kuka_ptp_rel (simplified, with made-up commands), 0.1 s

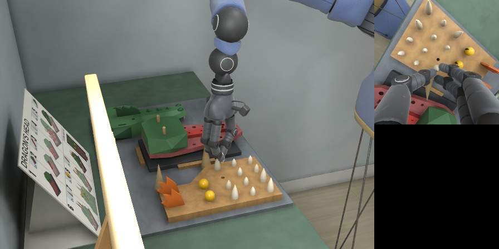R joints 111 24 -107 118 -68 10 143, 652 20 108, 5 11 -99, 76 64 11, 0, tips 0 -12 175, 15 14 178, -15 4 175. Torso joints 631. Base. Camera 869 1090 809, -10 -87 -49, -99 13 -3

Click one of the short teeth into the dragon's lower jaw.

PTP_REL {A1 0.48, A2 2.19, A3 0.19, A4 1.25, A5 -0.69, A6 0.09, A7 0.84}
